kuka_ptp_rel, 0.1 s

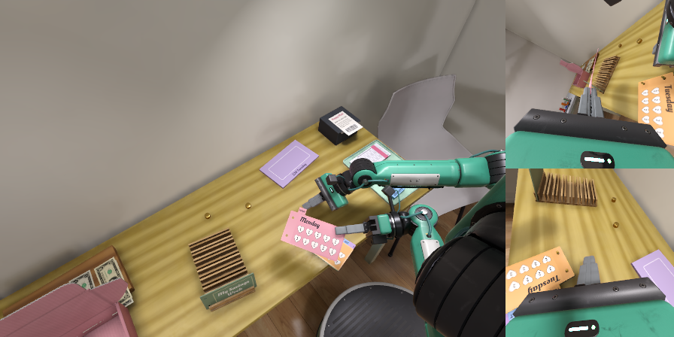R joints 13 16 -51 90 -140 39 -48, 490 70 74, 33 70 -64, 94 -18 29, 0. L joints -20 -7 -45 98 -99 -98 -157, 335 103 183, 56 81 -15, 20 -31 -93, 1. Torso joints 844. Base. Camera 134 478 983, 52 -31 -80, -59 -81 -6

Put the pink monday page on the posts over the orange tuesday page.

L: PTP_REL {A1 -0.06, A2 -0.03, A3 -0.85, A4 -3.88, A5 -0.87, A6 0.29, A7 0.00}
L: GRIP(0.0)
